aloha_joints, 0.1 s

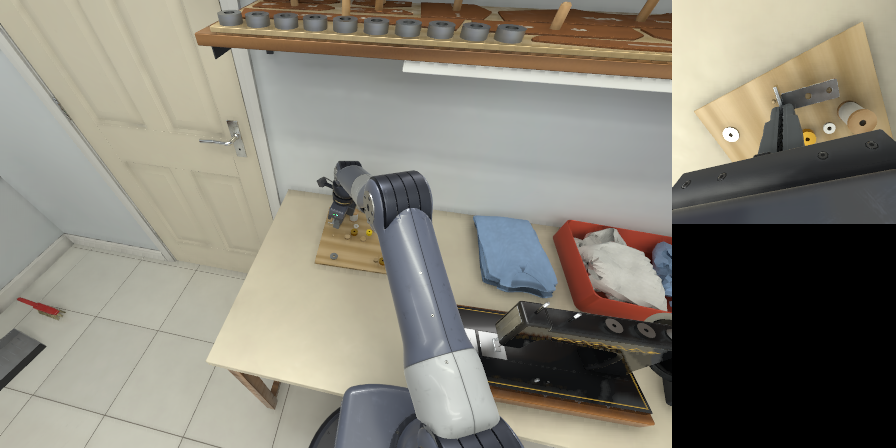R joints -24 71 43 8 62 -61, 640 290 60, 2 14 -99, 99 -15 0, 3. Torso joints 542. Base. Camera 20 170 766, 65 13 -75, 20 -98 0
[-0.420, 1.234, 0.754, 0.139, 1.078, -1.063, 0.03, 0.542, 0.000, 0.000, 0.000]

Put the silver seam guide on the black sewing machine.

[-0.434, 1.066, 1.048, 0.140, 0.942, -0.979, 0.00, 0.542, 0.000, 0.000, 0.000]
